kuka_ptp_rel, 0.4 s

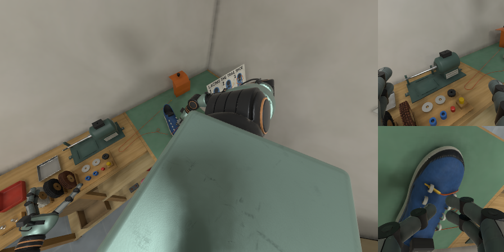R joints -33 61 96 73 -37 -92, 366 -470 921, 38 20 -91, -2 98 21, 12, tips 0 -15 145, 12 14 147, -12 14 147. L joints 5 12 87 86 -53 -1, 588 133 1075, 62 -76 -19, -78 -58 -20, 126, tips 0 75 145, 12 -74 147, -12 -74 147. Torso joints 901. Base. Head -62 57. Camera 84 -64 1649, 25 -48 -84, -89 -46 0

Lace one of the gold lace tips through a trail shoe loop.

R: PTP_REL {A1 -0.23, A2 0.18, A3 0.13, A4 0.07, A5 0.23, A6 0.11}
R: GRIP(22.2)
R: SET_thumb({thumb_x 0.0, thumb_y -7.9, thumb_z 3.0})
R: SET_index({index_x 0.0, index_y 9.2, index_z 2.1})
R: SET_middle({middle_x 0.0, middle_y 8.7, middle_z 2.0})
L: PTP_REL {A1 -0.09, A2 -0.01, A3 0.14, A4 -0.05, A5 0.02, A6 0.04}
